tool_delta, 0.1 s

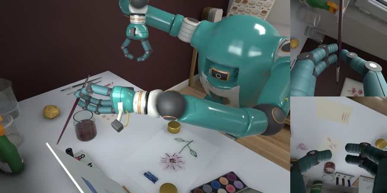R -35 326 784, -6 99 -12, 92 0 -39, 22, tips 0 -20 130, 12 19 130, -12 19 131. L -163 290 443, -98 4 20, -10 -94 -33, 1, tips 0 10 145, 12 -9 146, -12 -9 146. Base. Camera 536, 1 54 84, 100 -1 0

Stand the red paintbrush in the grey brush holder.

R500500500500500500501t500500500i500500500m500500500 L516504500496505464499t500486494i500512495m500512494 B500500500
